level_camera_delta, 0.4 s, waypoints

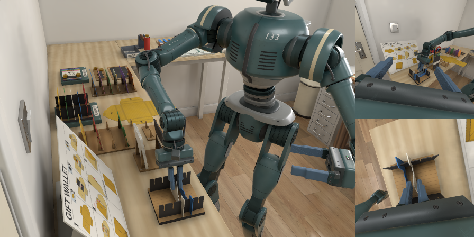R 27 695 727, 10 95 -29, -95 0 -31, 14. L 304 458 579, -95 7 32, 33 19 93, 110. Base. Camera 773, 2 53 85, 100 -5 0

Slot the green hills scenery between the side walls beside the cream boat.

R498445513499500499500 B500500500
